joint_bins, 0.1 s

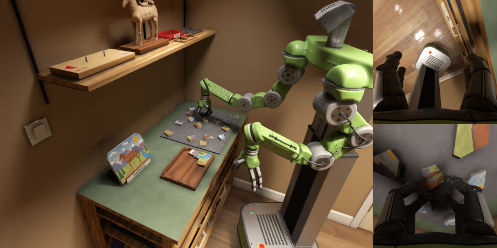R joints 37 19 33 53 132 128 89, 493 -519 843, 1 -5 -100, 99 13 0, 32, tips 18 -23 146, 18 25 147, -18 7 142, -18 -8 142. L joints -4 -49 79 87 109 160 -128, 357 180 908, 0 0 -100, 49 -87 0, 126, tips 18 74 147, 18 -74 147, -18 -74 147, -18 74 147. Torso joints 703. Base. Camera 653 965 1680, -2 -85 -52, -100 1 1

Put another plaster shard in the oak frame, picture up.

123 121 140 131 118 140 115 36 128 129 128 128 127 128 128 128 128 128 129 128 128 128 128 128 128 128 128 255 128 128 128 128 128 128 128 128 128 128 128 128 128 128 128 128
